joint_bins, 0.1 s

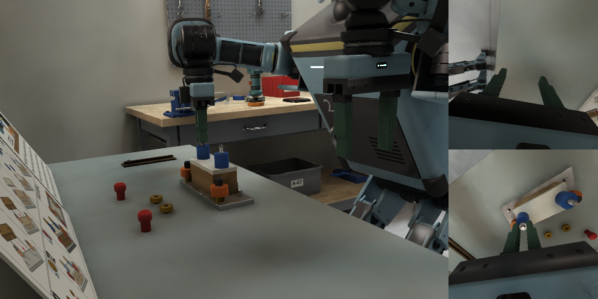R joints 131 22 -93 97 99 -90 -90, 499 -64 123, 1 0 -100, 27 96 0, 14. L joints 133 71 -87 113 -80 102 -47, 444 373 167, 0 0 -100, 100 -1 0, 65. Torso joints 361. Base. Camera 864 785 290, -43 -88 -21, -89 45 -5

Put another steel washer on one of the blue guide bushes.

128 128 128 129 127 128 129 0 128 128 128 128 128 128 128 151 128 128 128 128
